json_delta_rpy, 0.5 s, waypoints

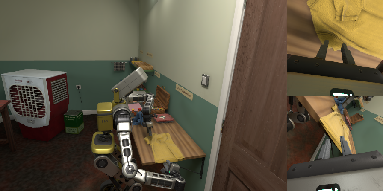R 335 -325 772, 0 99 -16, 34 15 93, 28. L 285 0 825, 16 1 -99, 12 -99 1, 37. Base. Camera -30 -1246 1570, 19 93 -31, 98 -19 3

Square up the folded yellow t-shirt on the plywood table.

{"right": {"position": {"x": -53.2, "y": 11.7, "z": -12.1}, "rotation": {"roll": 1.2, "pitch": 0.4, "yaw": -0.7}, "grip": 0.27}, "left": {"position": {"x": -24.6, "y": -0.8, "z": -28.5}, "rotation": {"roll": 1.3, "pitch": -5.3, "yaw": -5.6}}, "base": {"forward": -0.1, "left": 0.0, "turn_left": 0.0}}
